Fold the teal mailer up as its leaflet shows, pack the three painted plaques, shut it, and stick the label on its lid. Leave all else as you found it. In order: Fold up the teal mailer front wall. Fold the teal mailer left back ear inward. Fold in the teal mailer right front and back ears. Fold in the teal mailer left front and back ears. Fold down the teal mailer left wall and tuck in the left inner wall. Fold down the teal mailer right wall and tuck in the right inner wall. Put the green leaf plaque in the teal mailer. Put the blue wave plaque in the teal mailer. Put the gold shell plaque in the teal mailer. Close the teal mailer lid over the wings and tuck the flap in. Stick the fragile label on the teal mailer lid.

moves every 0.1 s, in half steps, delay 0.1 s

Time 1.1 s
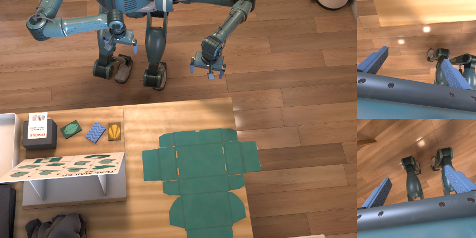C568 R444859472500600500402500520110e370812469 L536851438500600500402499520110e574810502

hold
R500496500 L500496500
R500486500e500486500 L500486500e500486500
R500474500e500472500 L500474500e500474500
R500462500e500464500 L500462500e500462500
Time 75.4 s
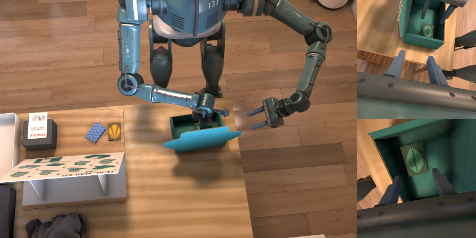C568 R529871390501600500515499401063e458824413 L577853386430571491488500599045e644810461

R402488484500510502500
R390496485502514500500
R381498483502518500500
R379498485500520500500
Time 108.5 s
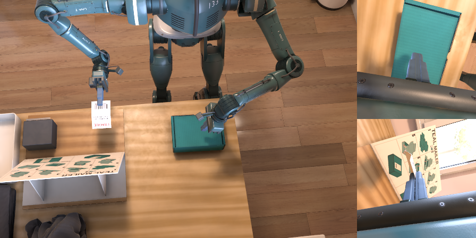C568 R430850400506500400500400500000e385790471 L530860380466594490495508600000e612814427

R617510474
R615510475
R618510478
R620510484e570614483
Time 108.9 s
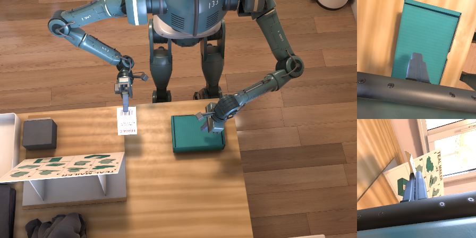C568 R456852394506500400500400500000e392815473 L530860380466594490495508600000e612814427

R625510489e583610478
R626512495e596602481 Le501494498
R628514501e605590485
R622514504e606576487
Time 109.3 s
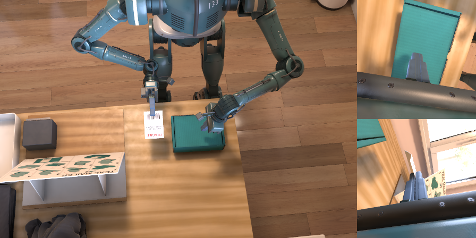C568 R483854392506500400500400500000e410840469 L530860380466594491495508600000e612814426

R612516504e602560490
R599518503e592544491
R588520506e581532493
R571524506e567522496
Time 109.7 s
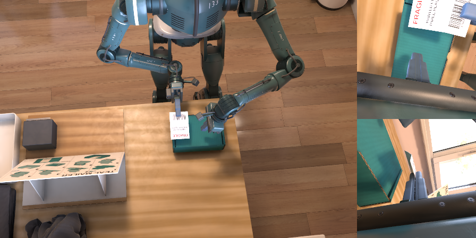C568 R509858392506500400500400500000e433854467 L530860380466594490494508600000e613813426

R557526505e555516497
R531516501
R510506500
R500502500
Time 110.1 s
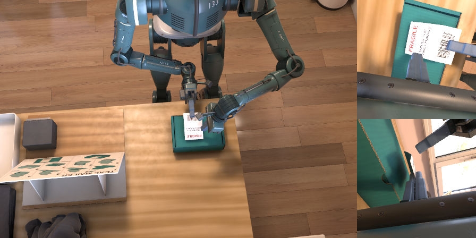C568 R521862393506500400500400500000e445858466 L530860380466594491495508600000e613813426

hold
hold
hold
R500510492 L474512475509500502500
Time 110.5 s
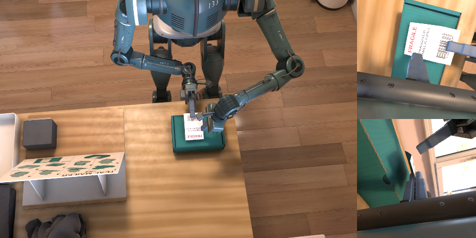C568 R521863393506500400500400500000e445858466 L530860380466594491495508600000e613813426

R500518484 L451528456517500502500
R500516482500498500500 L459548466513500501500
R502510489 L485560487
R501504496 L500552498500498500500
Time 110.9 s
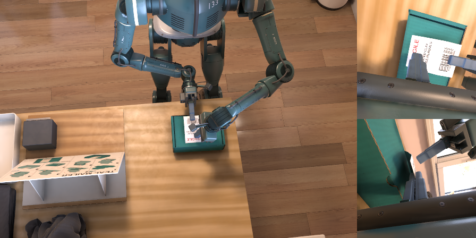C568 R521866390507500400500400500000e445858465 L523866374466594498495500600000e602815422

R500500498500500500513 L500536500
R500498500 L500522498
hold
hold
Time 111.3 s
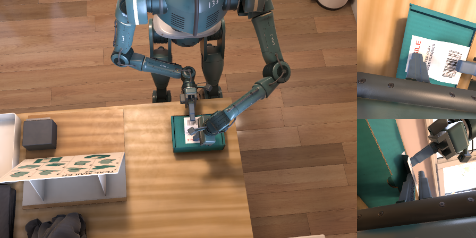C568 R521866390507500400500400501013e445857464 L523872373465594498494500600000e600818423

R499500502
R493496516
R483492531502500500500e477494506 L500518500
R458486531510500500500e450486508 L500504500
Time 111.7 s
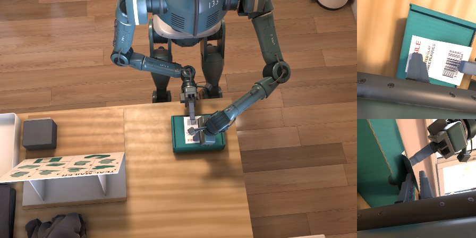C568 R521865392507500400500400500013e444857465 L523872373465594498494500600000e600818423

R428478519518500500537e425478514 L499492506
R404474502521500501500e404464512 L498488535
R390472487519500502500e394446503 L496492563
R383476474515500501500e392432497 L497512550
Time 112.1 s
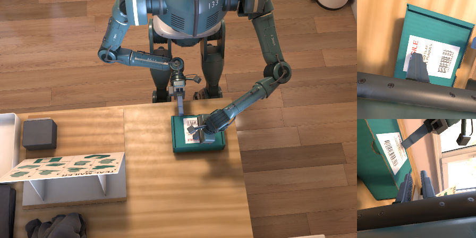C568 R506861396507511401500401489023e429852467 L522870377466594498494500600000e602818423

R382482462508500500500e396420494 L498526519
R384488453506500501500 L501522504
R394490453 L500514502
R435494468 L500502502
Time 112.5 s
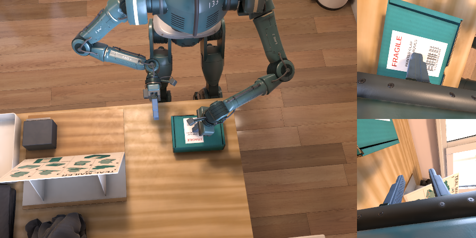C568 R480857388508520402501402480050e405835466 L522872383465594497494501600000e605820426

R479498489 L501488506
L498486535
L496492561
L498514546
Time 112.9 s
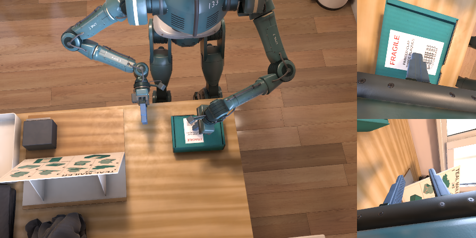C568 R471856384508520402501402480050e400828466 L522870387465594498494500600000e606820426

R500502500 L500526516
L499520504
L500510502
L500494502
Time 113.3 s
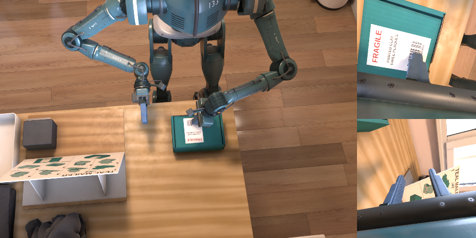C568 R471856384507520402501402480050e400828466 L522872393465594497494500600000e608822429

L504472501501500498540e506480490
L527438494500500500540
L554422493500502500540
L574428493500502502538
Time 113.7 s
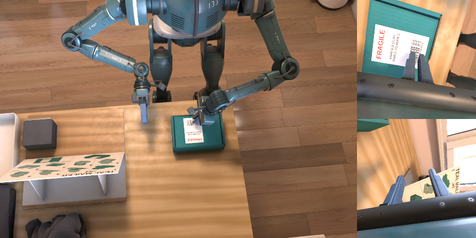C568 R471856384507520402501402480050e400828466 L524866392466594498494500600012e611818428

L587444494499500504500
L598456495499500504500
L608464497499500506500
L621474498500500508500
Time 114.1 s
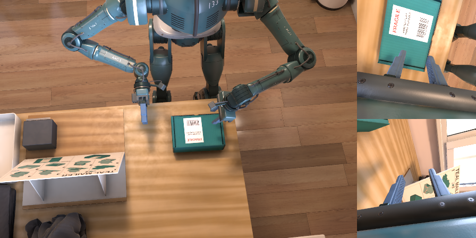C568 R471856384507520402501402480050e400828466 L543852391463593498494500600048e626810435

L621484500500500510500
L578492500
L525498500
hold
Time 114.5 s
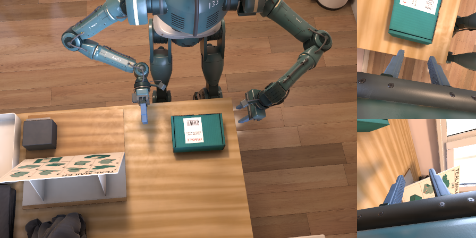C568 R472856384507520402501402480050e400828466 L567848391457590497494500600050e640806449

hold
hold
hold
hold
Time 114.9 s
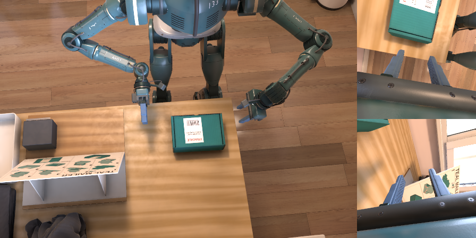C568 R471856384507520402501402480050e400828466 L567848391458591498494500600050e640806449

hold
hold
hold
hold
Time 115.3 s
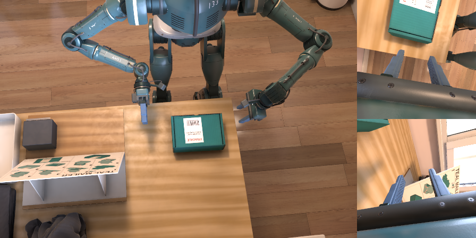C568 R471856384507520402501402480050e400828466 L567848391458591498494500600050e639806449

hold
hold
hold
hold
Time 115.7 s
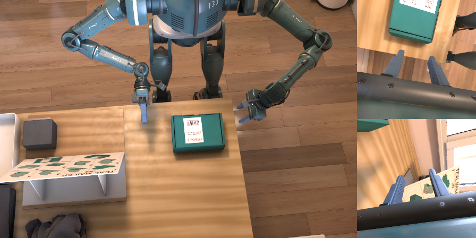C568 R471856384507520402501402480050e400828466 L567848391458591498494500600050e639806449

done
